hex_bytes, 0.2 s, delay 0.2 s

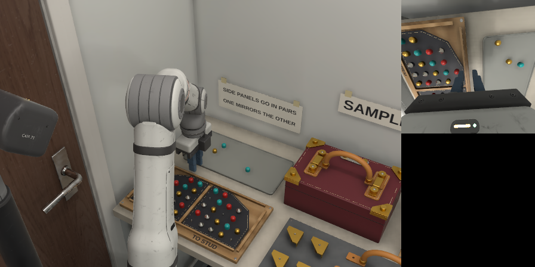R -61 993 1023, 0 100 -1, 54 1 84, 20. Camera 1849, -3 65 76, 100 5 0

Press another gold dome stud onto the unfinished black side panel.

91E97685C800800800D16
